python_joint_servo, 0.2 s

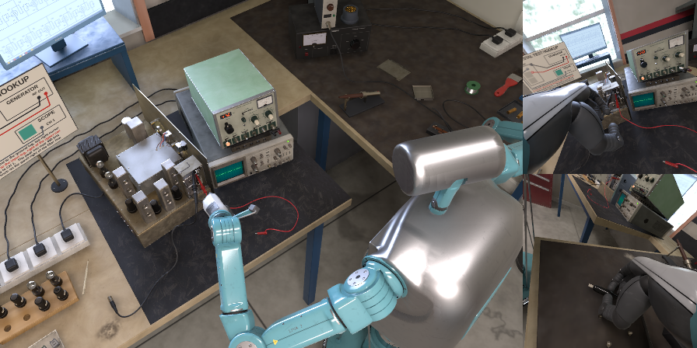R joints 105 119 -135 92 132 -49 -81, 188 -526 3, -10 16 -98, 86 52 0, 1, tips 18 34 106, 19 56 108, 6 44 70. L joints 48 59 -25 114 65 -67 45, 526 264 274, 16 -42 -89, -99 0 -17, 11, tips 17 -28 106, 18 -65 107, 6 -43 74. Torso joints 361. Base. Camera -91 663 1389, 45 -40 -80, -71 -70 -5
right.servo_j([1.838, 2.075, -2.363, 1.609, 2.296, -0.859, -1.421])
right.gripper.move(0.001)
right.move_thumb(0.018, 0.034, 0.106)
right.move_index(0.019, 0.056, 0.108)
right.move_middle(0.006, 0.044, 0.070)
left.servo_j([0.840, 1.036, -0.442, 1.994, 1.143, -1.167, 0.781])
left.gripper.move(0.011)
left.move_thumb(0.017, -0.028, 0.106)
left.move_index(0.018, -0.065, 0.107)
left.move_middle(0.006, -0.043, 0.074)
torso.move(0.361)
base.move(0.000, 0.000, 0.000)

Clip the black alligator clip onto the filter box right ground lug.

right.gripper.move(0.000)
right.move_thumb(0.018, 0.039, 0.104)
right.move_index(0.020, 0.052, 0.106)
right.move_middle(0.006, 0.044, 0.067)
left.move_thumb(0.018, -0.028, 0.106)
